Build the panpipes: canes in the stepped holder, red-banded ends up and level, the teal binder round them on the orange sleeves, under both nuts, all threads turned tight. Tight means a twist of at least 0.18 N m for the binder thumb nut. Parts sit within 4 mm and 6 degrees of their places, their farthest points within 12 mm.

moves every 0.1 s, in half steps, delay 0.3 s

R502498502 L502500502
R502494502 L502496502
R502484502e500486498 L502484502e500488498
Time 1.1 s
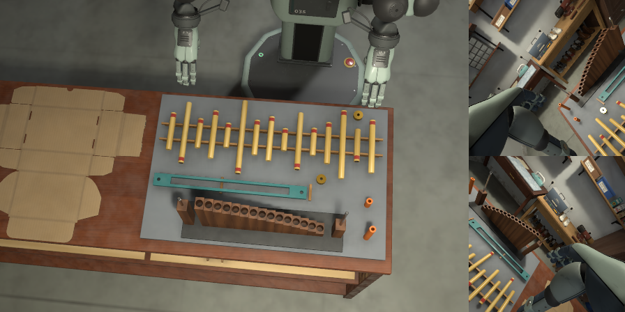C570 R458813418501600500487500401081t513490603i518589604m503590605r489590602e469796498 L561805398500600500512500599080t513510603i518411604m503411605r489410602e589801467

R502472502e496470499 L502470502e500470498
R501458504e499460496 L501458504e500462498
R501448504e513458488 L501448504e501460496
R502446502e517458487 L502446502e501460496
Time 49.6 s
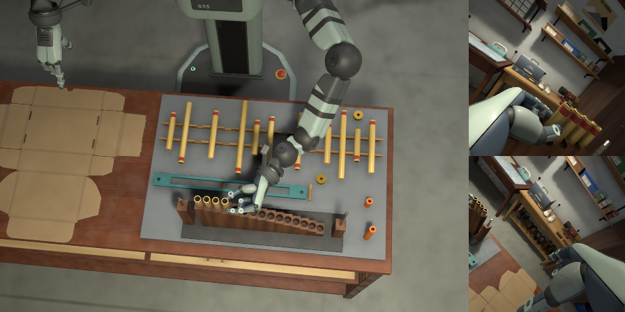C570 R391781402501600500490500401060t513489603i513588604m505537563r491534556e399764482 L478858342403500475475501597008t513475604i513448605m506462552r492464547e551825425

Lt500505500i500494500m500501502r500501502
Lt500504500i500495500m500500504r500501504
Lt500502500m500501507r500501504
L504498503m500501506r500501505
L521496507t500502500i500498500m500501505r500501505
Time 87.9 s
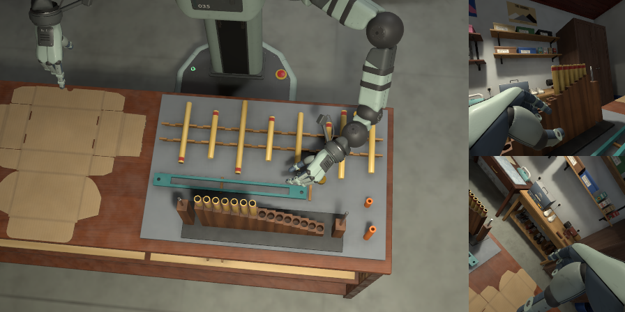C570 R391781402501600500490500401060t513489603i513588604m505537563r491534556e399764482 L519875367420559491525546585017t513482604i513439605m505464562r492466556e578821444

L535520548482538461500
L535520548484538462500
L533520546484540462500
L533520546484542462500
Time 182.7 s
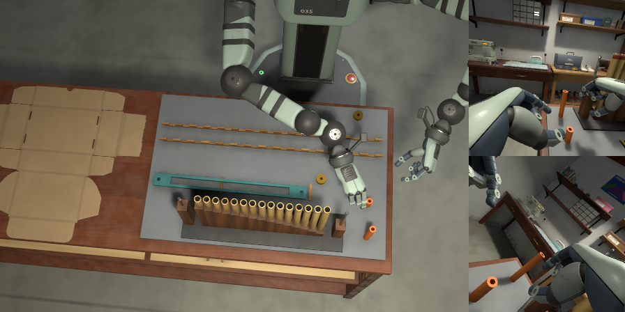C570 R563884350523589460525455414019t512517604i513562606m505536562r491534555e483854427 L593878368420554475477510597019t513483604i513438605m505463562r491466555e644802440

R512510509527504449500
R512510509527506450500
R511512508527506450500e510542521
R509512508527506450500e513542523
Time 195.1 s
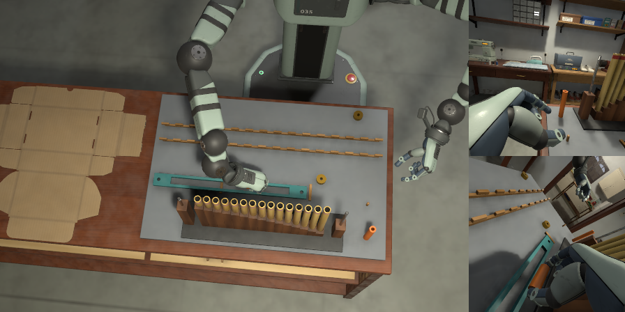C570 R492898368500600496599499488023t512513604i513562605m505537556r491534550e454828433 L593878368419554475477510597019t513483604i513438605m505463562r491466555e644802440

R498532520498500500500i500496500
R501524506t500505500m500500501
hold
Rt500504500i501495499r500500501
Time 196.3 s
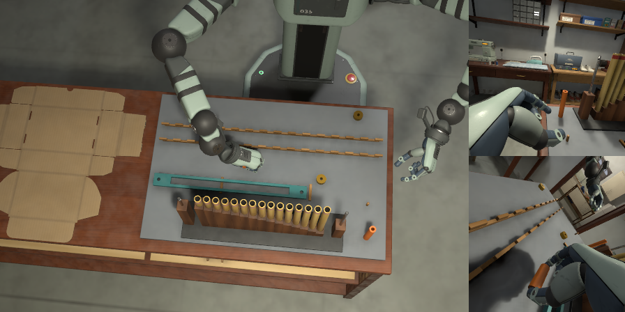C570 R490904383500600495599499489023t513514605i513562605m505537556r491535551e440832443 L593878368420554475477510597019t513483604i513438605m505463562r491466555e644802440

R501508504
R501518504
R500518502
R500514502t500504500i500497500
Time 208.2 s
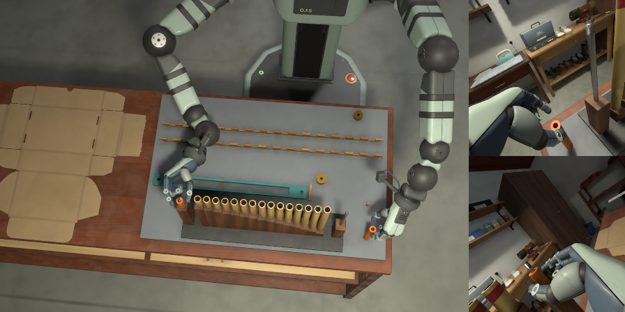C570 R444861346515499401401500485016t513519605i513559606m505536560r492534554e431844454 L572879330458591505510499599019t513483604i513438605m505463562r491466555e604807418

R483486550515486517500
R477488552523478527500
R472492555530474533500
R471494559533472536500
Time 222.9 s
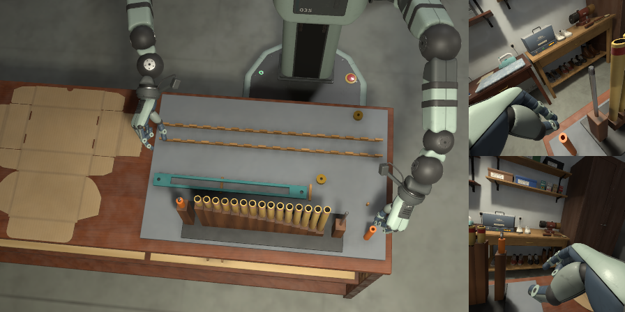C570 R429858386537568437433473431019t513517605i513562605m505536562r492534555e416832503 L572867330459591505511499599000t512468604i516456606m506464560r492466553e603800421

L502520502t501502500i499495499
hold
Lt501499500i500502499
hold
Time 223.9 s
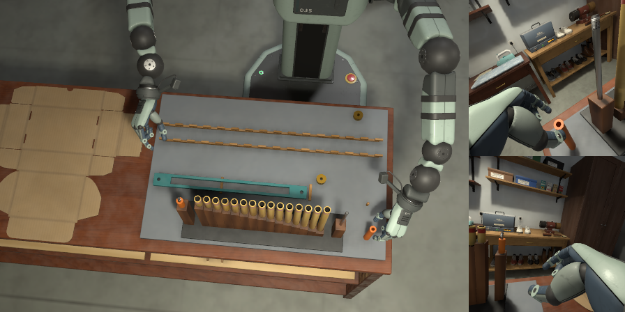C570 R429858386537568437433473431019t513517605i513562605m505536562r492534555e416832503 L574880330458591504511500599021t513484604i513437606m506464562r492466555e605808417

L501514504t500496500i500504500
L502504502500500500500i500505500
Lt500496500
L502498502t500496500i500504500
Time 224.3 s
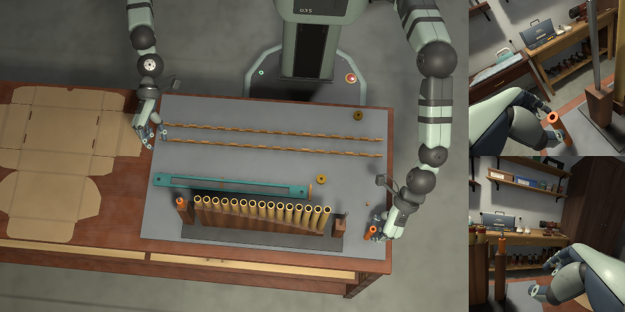C570 R429858386537568437433473431019t513517605i513562605m505536562r492534555e416832503 L573886330459591504510500600019t513483604i513439605m506464562r492466555e604811416

Lt500496500i500505500
Lt500496500
Lt500496500i501505500
Lt500496500i501505500
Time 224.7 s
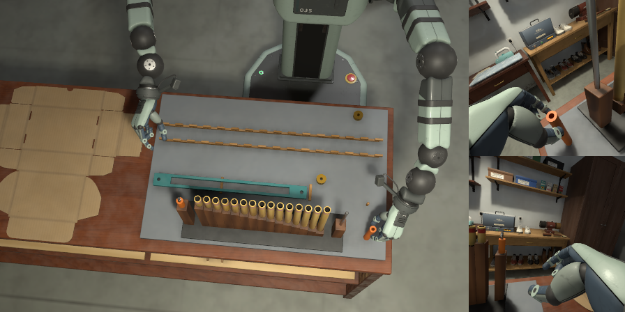C570 R429858386537568437433473431019t513517605i513562605m505536562r492534555e416832503 L573887330459591504510500599012t513478604i513444605m506464562r492466555e604812416

Lt500498500i500503500
Lt500497499i500504499m500500499
Lt500495499i500504499m500500498r500500498
L502496502i501504499m500500497
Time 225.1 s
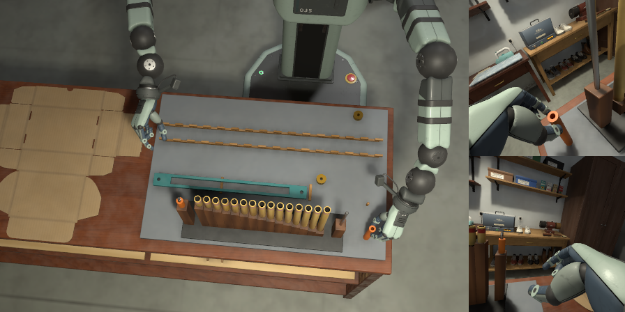C570 R429858386537568437433473431019t513517605i513562605m505536562r492534555e416832503 L573886330459591504510500599006t513475605i513449606m506464562r492466555e604812416

L502482502m500500497r500500497
L504466503i500502499
L504456503t500498500m500500498r500499498
L502450502i500501500
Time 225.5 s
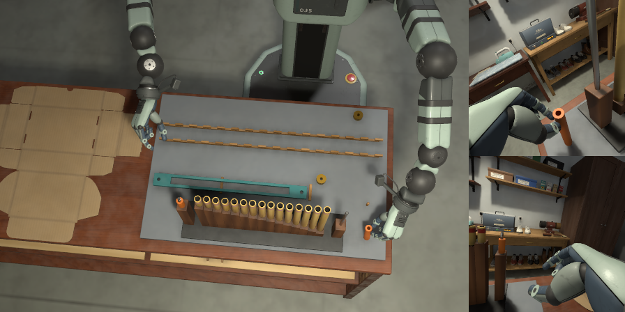C570 R429858386537568437433473431019t513517605i513562605m505536562r492534555e416832503 L573886330459591504510500599000t513471604i514453605m506464560r492466554e604812416

L499442504t500502501i500497502m500500504r500500504
L497432505t500499501i500500502r500501504
L488414508502502498500t500497501i500502501
L479396510505502497500t500495500i500506499
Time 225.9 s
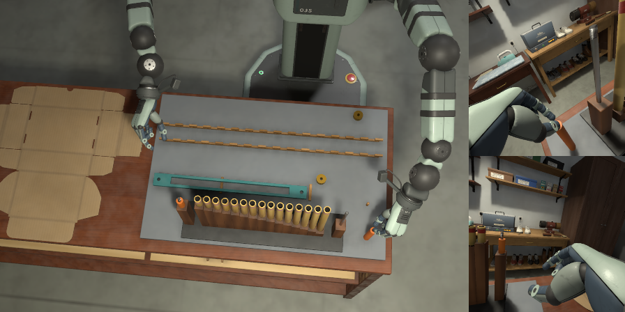C570 R429858386537568437433473431019t513517605i513562605m505536562r492534555e416832503 L573876330459591504510500599000t513469604i514454604m506464558r491465551e604806418

L474390515t500494500
L483430513500500498500t500495498i501506498m500500499
Lt501491497i502510497m500500497r500500498
Lt500495498i501506498
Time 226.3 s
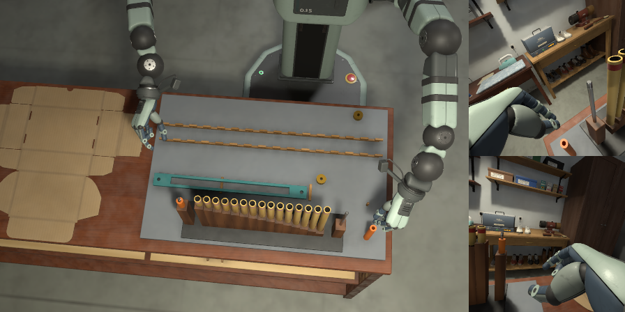C570 R429858386537568437433473431019t513517605i513562605m505536562r492534555e416832503 L570856331460591506511498599000t513467605i514456606m506464563r492466555e603797422

Lm500500497r500500497
Lm500500497
Lt500496499i500501500m500500499r500499499
Lt500496499i500499500m500500501r500499501
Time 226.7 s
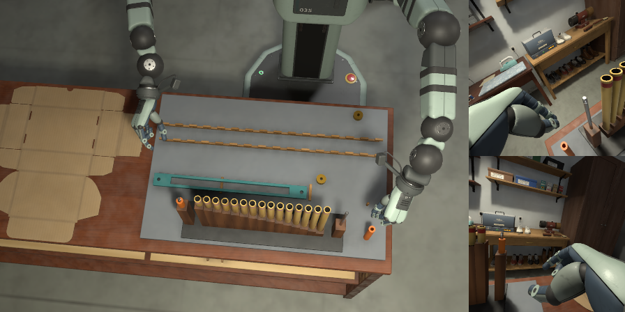C570 R429858386537568437433473431019t513517605i513562605m505536562r492534555e416832503 L568851332461592506511498599000t512466605i514458605m506464560r492466554e601792424

Lm500500503r500500502
Lt501493498i501503499m500500502r500500501
Lt500495499i500501500
Lt500496499
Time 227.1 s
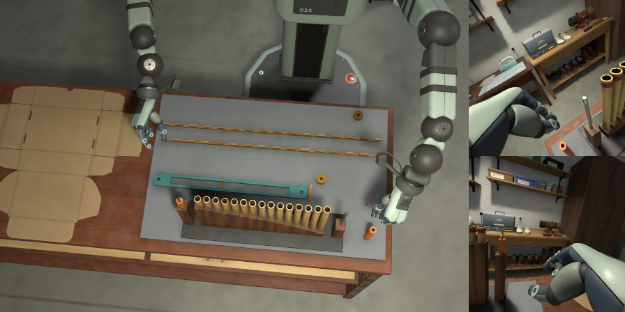C570 R429858386537568437433473431019t513517605i513562605m505536562r492534555e416832503 L568851333461592506511498599000t512467605i514458605m506464559r492466553e601792424

Lt500495498i500501499r500500501
Lt501494498i501504499r500500499
Lm500500499
Li501503499m500500498
Lr500500499
L506510501t500497498i500501499
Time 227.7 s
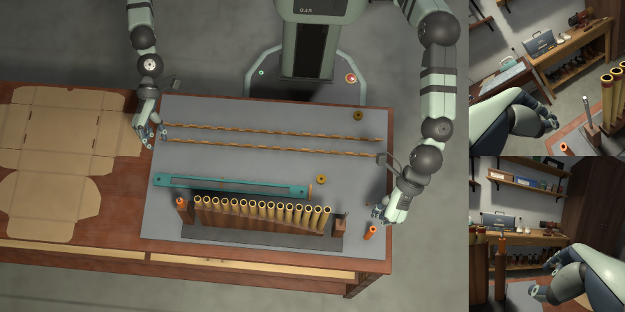C570 R429858386537568437433473431019t513517605i513562605m505536562r492534555e416832503 L568851332461592506511498599000t512466605i515458605m506464560r492466553e601792424

L510528500t500506500i499492501m500500501r500500501
L515554497500500502500t500515500i498482501m500500503r500500503
L522578494497500504500t500517500m500500504
L524590495497500504500i499484499
L519586498497500504500i499492499
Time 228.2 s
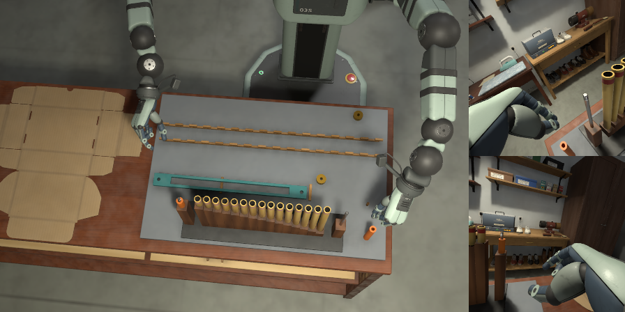C570 R429858386537568437433473431019t513517605i513562605m505536562r492534555e416832503 L569854332461592506511498599000t512468604i515458605m506464559r492466552e602794424

L510570500
L504550503t501500500
L502528502
L502510502
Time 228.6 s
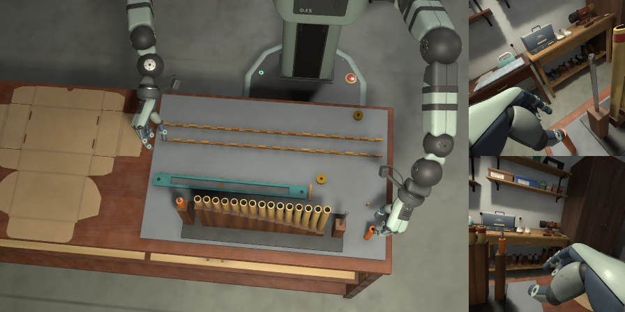C570 R429858386537568437433473431019t513517605i513562605m505536562r492534555e416832503 L573872331459591505511500599020t512484604i513439606m506464562r492466555e605803419

Li500501500
Lt500499500
hold
L502506502
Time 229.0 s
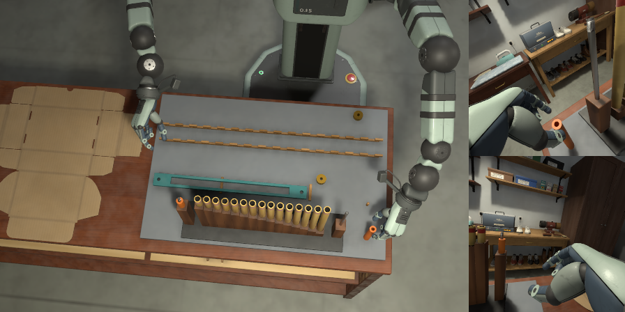C570 R429858386537568437433473431019t513517605i513562605m505536562r492534555e416832503 L573880330458591505511500599020t512484604i513438606m506464563r492466555e605807418

L502520502500498500500
L502528500
L502528500
L502522500t500497500i500505500
Lt500495500i500506500
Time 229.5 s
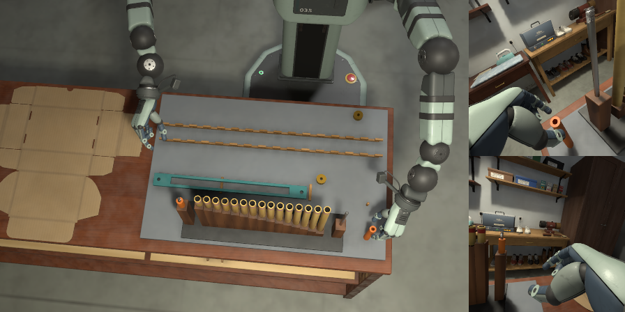C570 R429858386537568437433473431019t513517605i513562605m505536562r492534555e416832503 L573883330458591504510500599019t513483604i513438606m506464563r492466555e604809417

Li500507500
Lt500496500i500507500
Lt500496500i500507500
Lt500496500i501507500
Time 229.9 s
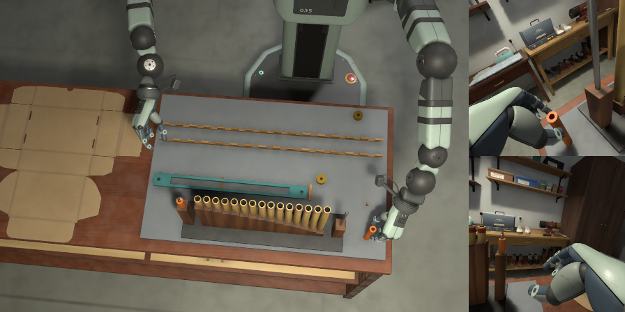C570 R429858386537568437433473431019t513517605i513562605m505536562r492534555e416832503 L573886330458591504510500599014t513480604i513443606m506464563r492466555e604812416

Lt500496500i501507500
Lt500498499i501505498
Lt500493498i501508497m500500498r500500498
L503500505t501492497i501508496m500500497
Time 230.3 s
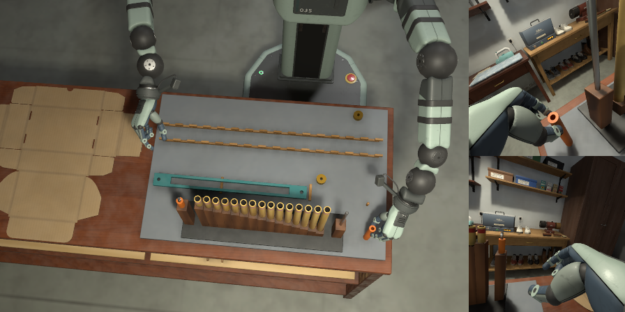C570 R429858386537568437433473431019t513517605i513562605m505536562r492534555e416832503 L573886330458591504510500599007t513477605i513449606m506464563r492466555e604812416

L504490503t501492498i501507497r500500498
L502474502t500498500i500503500m500500497r500500498
L501460504t500501501i500499501m500500497r500500498
L501452504i500499501r500500498
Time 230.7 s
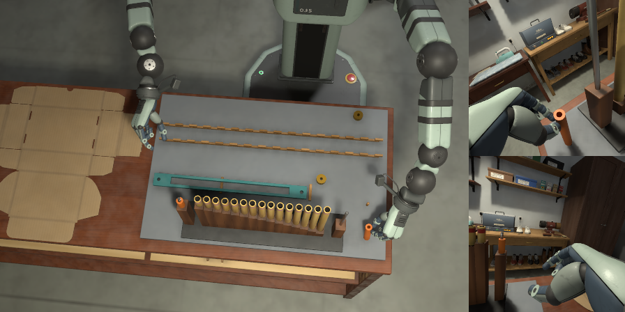C570 R429858386537568437433473431019t513517605i513562605m505536562r492534555e416832503 L573886330459591504510500600000t513471603i514457604m506463560r492466554e604812416

L502444502t500503501i500497501m499500504r500501503
L500438502t500499501i500501501
L499452504t500497501m500500504
hold
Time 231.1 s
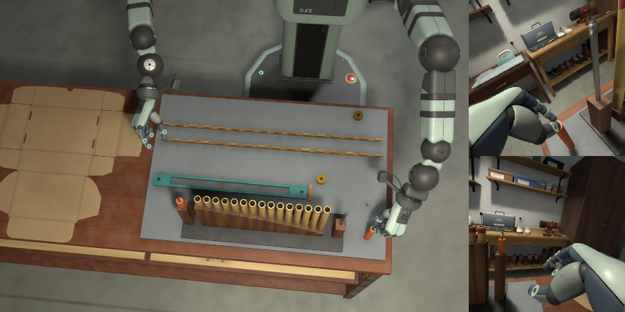C570 R429858386537568437433473431019t513517605i513562605m505536562r492534555e416832503 L573877330458591504510500600000t513471603i514457604m506463557r492466551e605807418

L502496502t500495500
Lt500495500
L502500502t500495500
Lt500495498i501505498
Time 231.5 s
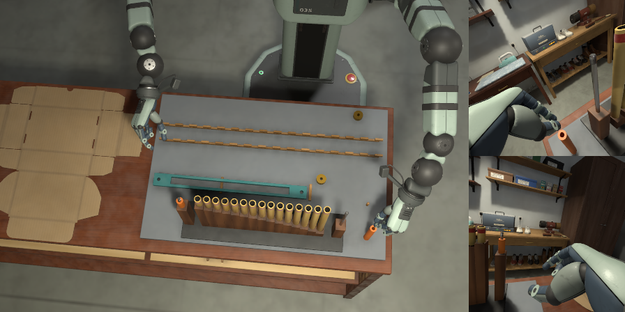C570 R429858386537568437433473431019t513517605i513562605m505536562r492534555e416832503 L573870331458591504510500599000t513469605i514458605m505464562r492467555e604802420

Lt500495498m500500498r500499498
hold
Lm500500497r500500498
Lr500500498
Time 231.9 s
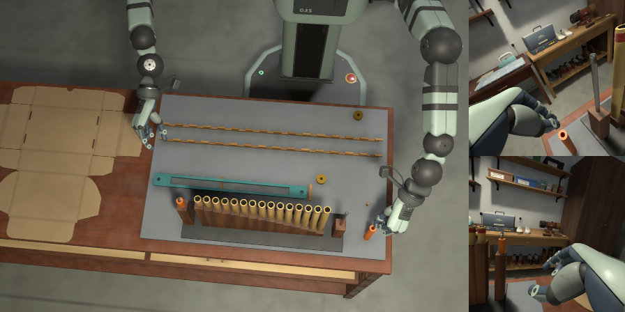C570 R429858386537568437433473431019t513517605i513562605m505536562r492534555e416832503 L573870330458591504510500599000t513466605i514458605m505464562r492467555e604802420

L504498503m500500498
Lm500500498r500499498
hold
hold
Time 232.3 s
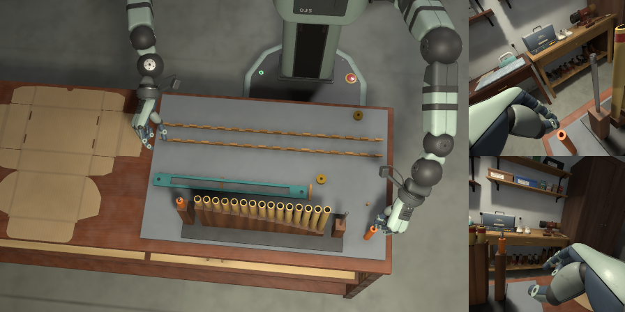C570 R429858386537568437433473431019t513517605i513562605m505536562r492534555e416832503 L573870330458591504510500599000t513466605i515458605m506464559r492466552e604802420

hold
Lt500498499i500501500r500500501
Lt500507500i499492501m500500502r500501502
Lt500515500i498481501m500500504r500501504
Lt500516500i498481500m500500505r500501504
Lt500512500i499484499
Li500494499
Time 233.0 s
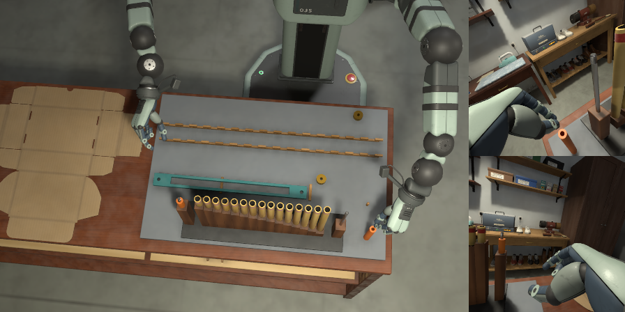C570 R429858386537568437433473431019t513517605i513562605m505536562r492534555e416832503 L573870330458591504510500599000t513467604i514455606m506464558r492465552e605802420

Lt500502500i500500499
hold
hold
hold
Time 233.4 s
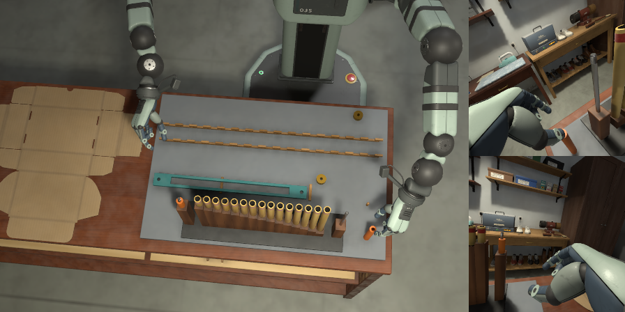C570 R429858386537568437433473431019t513517605i513562605m505536562r492534555e416832503 L573870330458591504510500599020t513483604i513437606m506464562r492466555e605802420

L502508502
L504522503
L504534501
L504538501
L504536501
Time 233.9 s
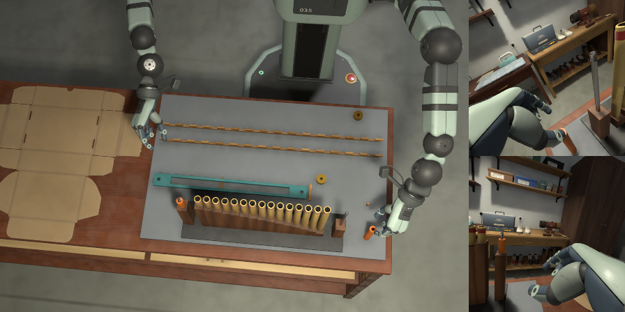C570 R429858386537568437433473431019t513517605i513562605m505536562r492534555e416832503 L573871331458591504510500599019t513483604i513439605m506464562r492466555e605802420

L504532503
L504520503
L502508502
hold
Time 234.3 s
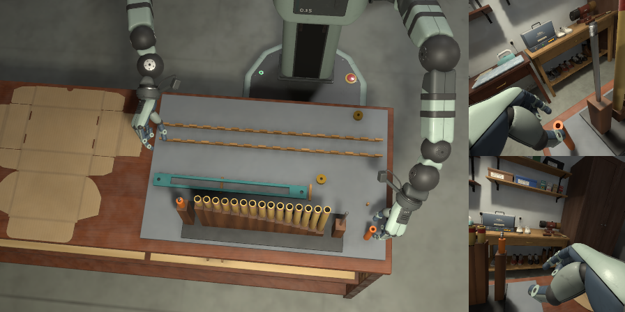C570 R429858386537568437433473431019t513517605i513562605m505536562r492534555e416832503 L573879330458591504510500600019t513483604i513439605m506464562r492466556e605807418

L502498502
hold
L502510502
L502528502
L502538502
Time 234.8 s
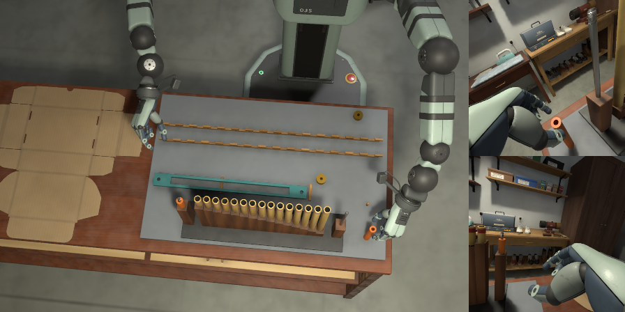C570 R429858386537568437433473431019t513517605i513562605m505536562r492534555e416832503 L573881330458591504510500599019t513483604i513439605m506464562r492466556e605808417

L502538502
L502526502
hold
hold
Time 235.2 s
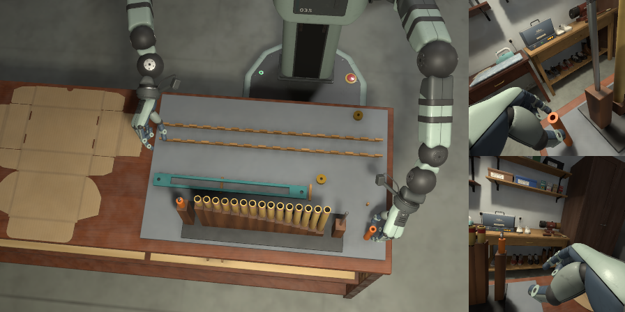C570 R429858386537568437433473431019t513517605i513562605m505536562r492534555e416832503 L573886330459591504510500599019t513483604i513439605m506464562r492466556e604812416

L501498504t500497500i500502500
Lt500494500i500505500
hold
Lt500495500i500505500
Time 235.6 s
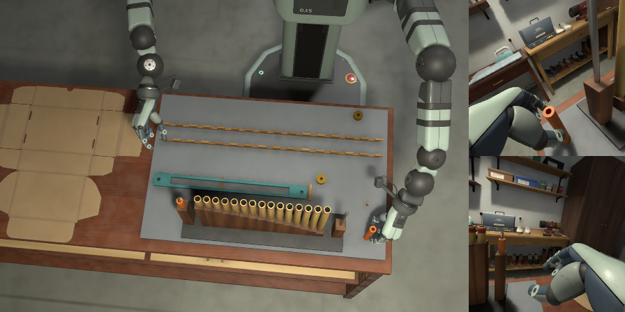C570 R429858386537568437433473431019t513517605i513562605m505536562r492534555e416832503 L573890330458591504510500599019t513483604i513439605m506464562r492466556e604814416

Lt500496500i500505500
Lt500496500i500505500
Lt500496500i500505500
Lt500496500i501505500
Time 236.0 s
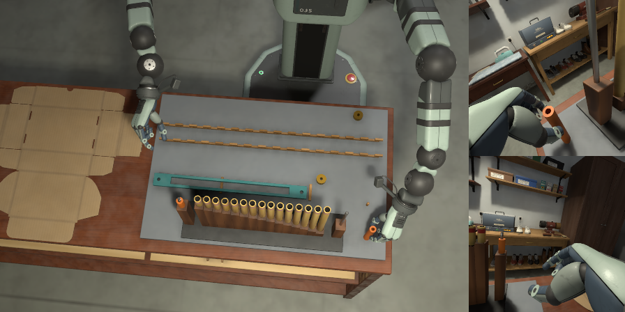C570 R429858386537568437433473431019t513517605i513562605m505536562r492534555e416832503 L573890330459591504510500599011t513478604i513443605m506464562r492466556e604814416

Lt500497499i501504499
Lt500492497i501508497m500500498r500500498
Lt501488496i502512495m500500497
Lt501488496i502512496r500500497
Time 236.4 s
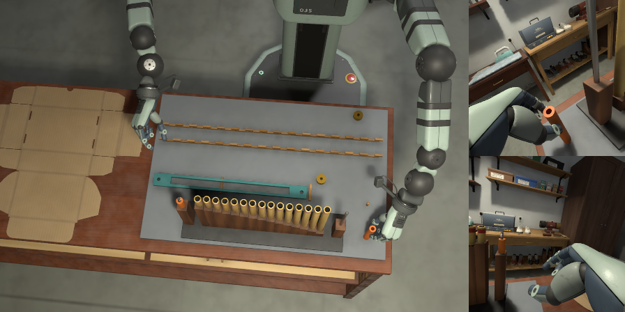C570 R429858386537568437433473431019t513517605i513562605m505536562r492534555e416832503 L573890330458591504510500599006t513475605i513448606m506464563r492466556e604814416

Lt501495499i501505499m500500497
Lt501496499i501505499m500500497r500500498
Lt501495498i501506497r500500498
Lt501493497i501508496m500500497r500500498
